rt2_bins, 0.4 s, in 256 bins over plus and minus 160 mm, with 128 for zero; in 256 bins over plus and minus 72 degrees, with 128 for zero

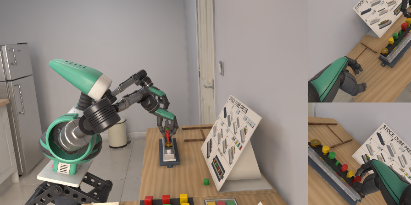R 481 -59 121, 0 3 -100, 98 21 1, 13, tips 15 33 124, 24 61 125, 6 61 125, -10 42 56, -22 41 51. L 448 292 152, 0 0 -100, -97 26 0, 36, tips 15 -21 124, 23 -72 125, 6 -72 125, -10 -40 66, -21 -39 60. Base. Camera 468 -1352 544, -3 98 -21, 100 1 -7

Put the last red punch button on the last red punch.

0 128 128 123 128 128 128 254 129 128 128 128 128 128 128 128 128 128 129 127 128 128 128 128 128 128 128 128 128 160 128 128 128 128 128 128 128 128 128 128 128 128 128 128 128 128 128 128
